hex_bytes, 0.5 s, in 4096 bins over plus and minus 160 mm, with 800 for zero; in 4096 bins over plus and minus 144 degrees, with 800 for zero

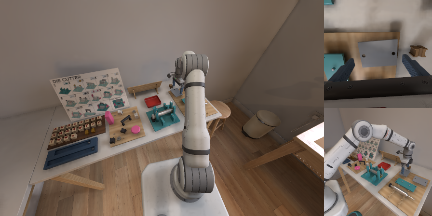R 132 592 745, 0 100 -1, -43 1 90, 110. Base. Camera 657, 0 75 66, 100 0 0

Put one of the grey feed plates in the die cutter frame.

7FD806849800800800000800800800
